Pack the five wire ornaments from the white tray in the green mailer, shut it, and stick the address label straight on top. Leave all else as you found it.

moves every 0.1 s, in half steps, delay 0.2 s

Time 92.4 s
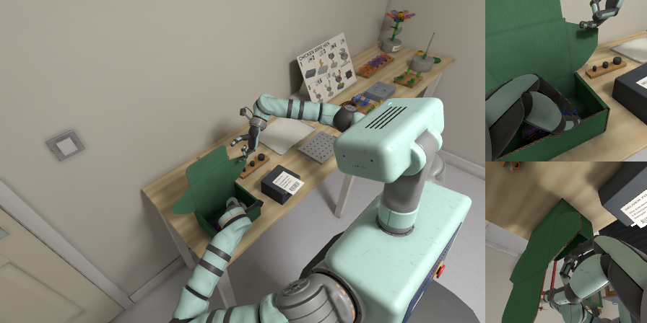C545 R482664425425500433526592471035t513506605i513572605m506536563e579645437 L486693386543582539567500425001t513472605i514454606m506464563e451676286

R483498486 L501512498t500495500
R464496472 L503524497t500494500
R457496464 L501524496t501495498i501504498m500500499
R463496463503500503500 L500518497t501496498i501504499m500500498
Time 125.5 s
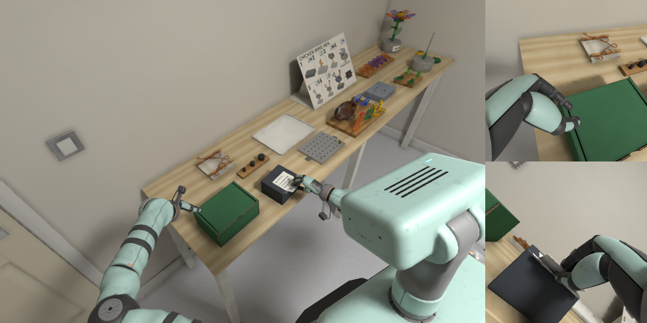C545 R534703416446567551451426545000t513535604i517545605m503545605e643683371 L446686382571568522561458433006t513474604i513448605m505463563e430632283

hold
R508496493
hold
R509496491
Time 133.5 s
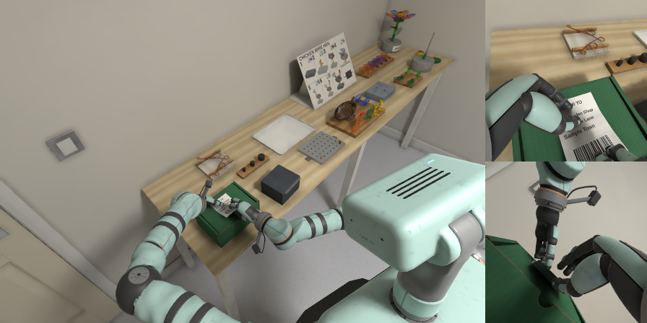C545 R477694384447565555452424543014t512526604i518552606m503552605e584690370 L462697396570567523562458433006t513474604i513447605m505463563e436637299

Li497486502
hold
hold
hold
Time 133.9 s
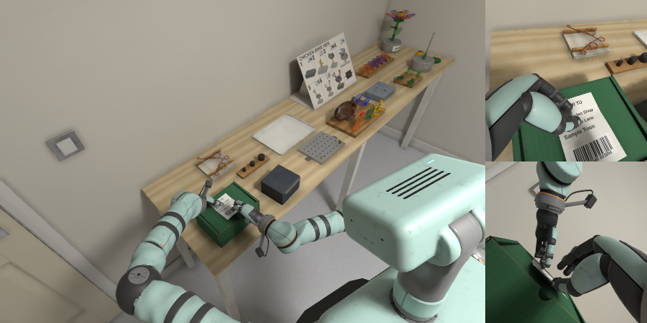C545 R479694382447565555452424543013t512526604i518552606m503552605e586691370 L462697396570567523562458433006t513474604i513448605m505463563e436637299

hold
R500500500
Li497485502
hold
hold
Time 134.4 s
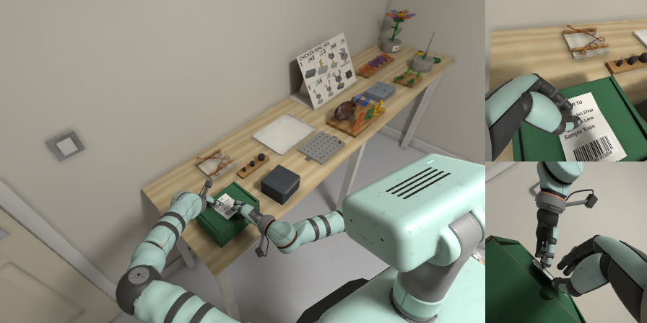C545 R479694382447565555452424543013t512526604i518552606m503552605e585691370 L462697396570567523562458433006t513474604i513448605m505463563e436637299

hold
R492486521497494496500i500497500m500498500
R481476542492488494500t500504501i500494500m500494500
R468482564487484491500i500494500e492436547
R459494582483480489500t500505500i500493500m500494500e484422550
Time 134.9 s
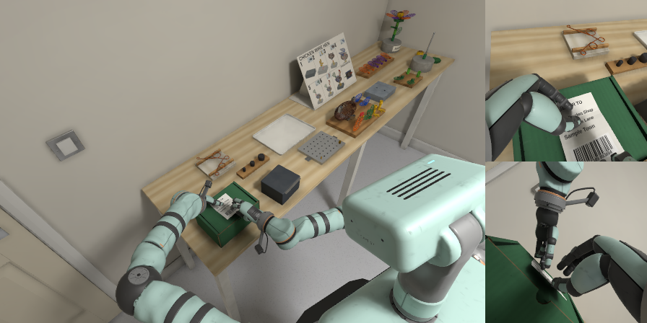C545 R478693385446567552449425543012t512526604i518551606m503551606e585690371 L462697396570567523562458433006t513474604i513448606m505463563e436637299

R451504583488486492500t500507499i500494499m500494499e471436530 Li498484501
R451512570495494497500t500507499e459458506
R466520541t500505500m500497500e468484493
R487522516t501502499i500497499m500499500 Li497483501
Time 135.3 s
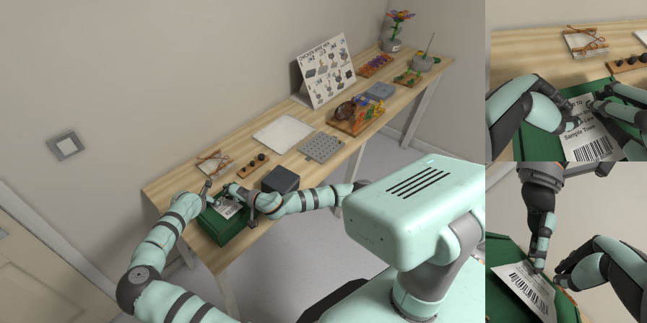C545 R468693402446574540440433543000t512533605i518543606m503544605e581676380 L462697396570567523562458433006t513474604i513448605m505463563e436637299

R507516495t501504499i500496499m500499500
R519510480t501504498m500498499 Li497483501
R527506473i499496499
R529502470
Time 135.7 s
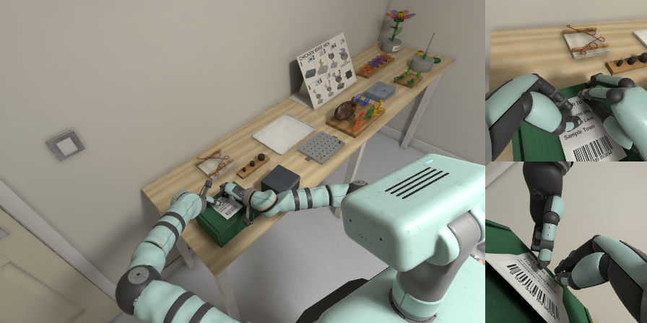C545 R466698404446574539440433543000t513534604i518542606m503542605e578675379 L462697396570567523561458433007t513474604i513447605m505463563e436637299

R531500471
R531500471
R530500468e524512501
R529500470 Li497484502
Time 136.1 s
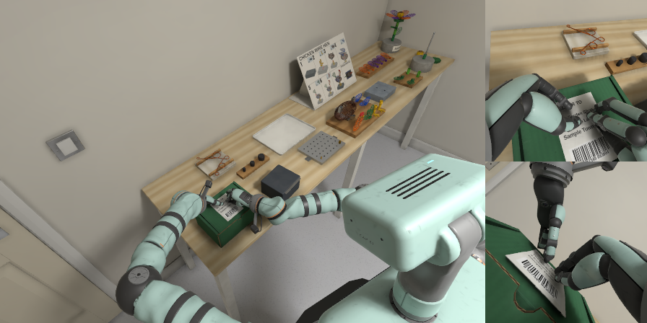C545 R472698397446574539440433543000t512535604i518542605m503541605e584680378 L462697396570567523561458433007t513474604i513447605m505463563e436637299

R529502470
R525502472
R515500483
Rt501503499i500497499
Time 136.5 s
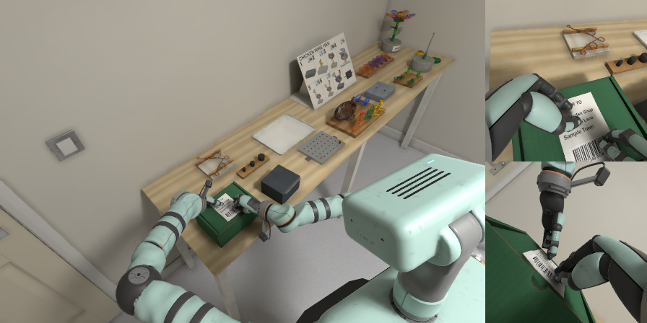C545 R479698390446574539440433543000t512535604i518542605m503541605e589683378 L462697396570567523561458433007t513474604i513447605m505463563e436637299

hold
hold
R504470504t501503499i500498499 L497476496t500504500i498480501
R513444509t500497500i500503501m500505501e508470524 L493450487t500509500i498473499
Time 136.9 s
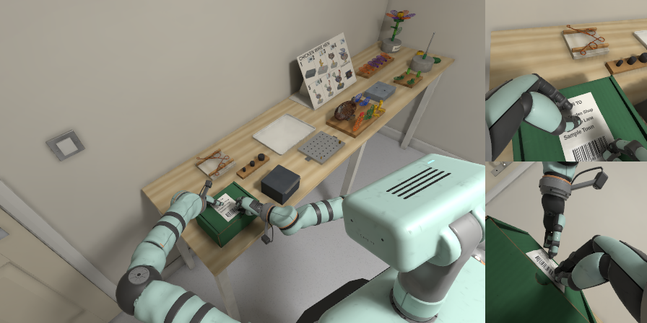C545 R480699389446574539440433543000t512535604i518542605m503541605e591685377 L462697396570567523562458433007t513474604i513447605m505463563e436637299

R540438522t500488500i500514501m500513501 L476440463t500510500i500484498
R568444539t500482500i501521501m500521501 L458442436i501504499
R580448545i500519500m501516500 L450446421i502512500
R581454548t501490501i500511499m501511500e580454529 L448452420i501512500
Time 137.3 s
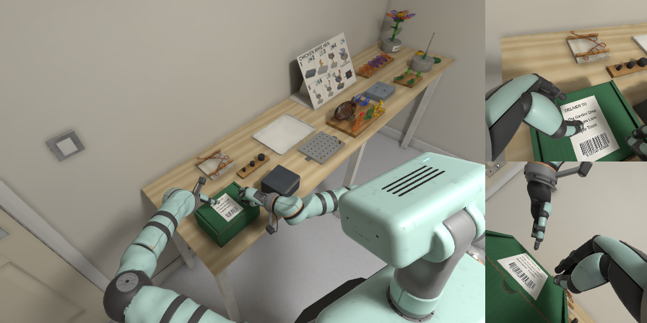C545 R486689393446574539439433543007t512528604i518548606m503549606e594680382 L457688391570567522562458434027t513482604i511423605m505463563e434632294

R568464543t501496500i499504499 L455462435
R550472534 L466472452
R527484518 L482484473
hold
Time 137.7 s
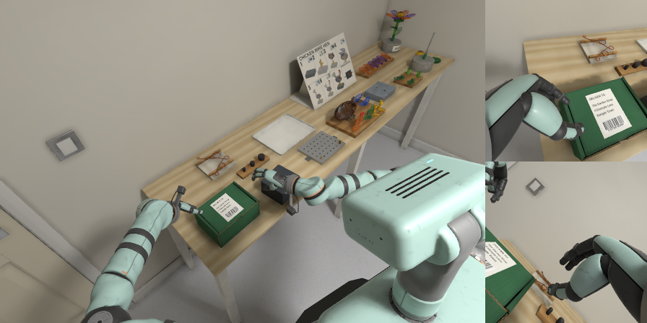C545 R501680403445574539440433543034t513516605i518563606m504563606e611672387 L447679375570568523562458433023t513485604i512436605m505463563e430627277

R503498499 L501498498
hold
hold
hold
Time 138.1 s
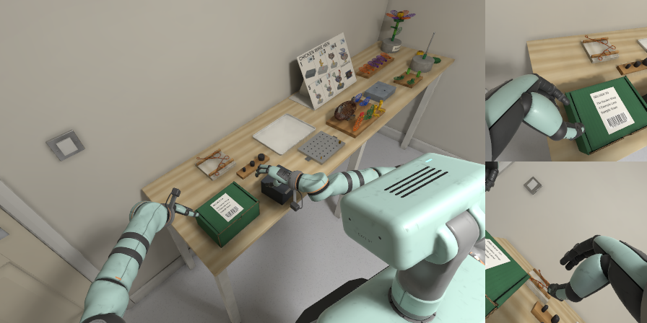C545 R503679404446574539440433543035t513516604i518563605m504563606e615670388 L445678373570567522562458433022t513485604i512436605m505463563e429627274

hold
R504496497 L504496500
hold
L504496497
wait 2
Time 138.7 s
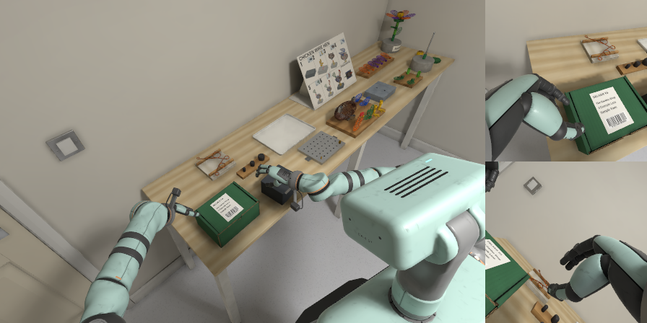C545 R503678404446574539440433543035t513516604i518563605m504563606e615670388 L445678374570567522561458433022t513485604i512436605m505463563e429627274

hold
hold
hold
hold
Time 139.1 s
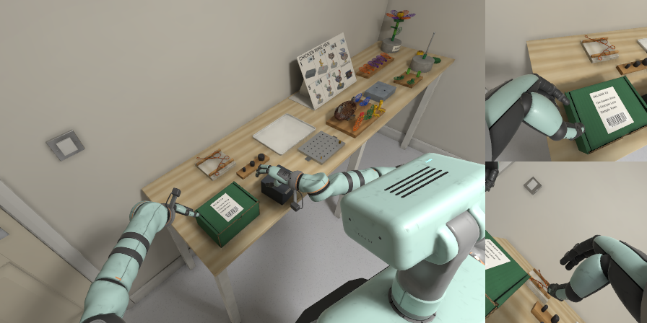C545 R504678404446574539440433543035t513516604i518563605m504563606e615670388 L445678373570567522562458433022t513485604i512436605m505463563e429626274

hold
hold
hold
hold
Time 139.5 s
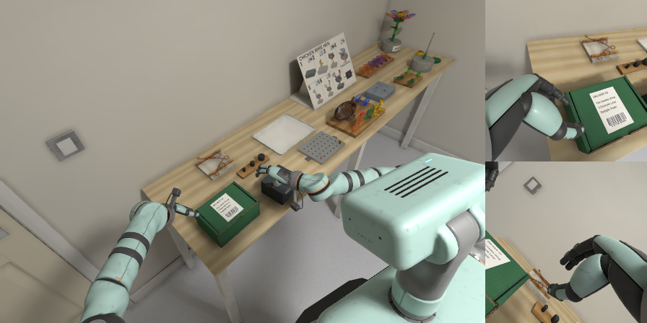C545 R503678404446574539440433543035t513516604i518563605m504563606e615670388 L445678373570567522562458433022t513485604i512436605m505463563e429626274

done
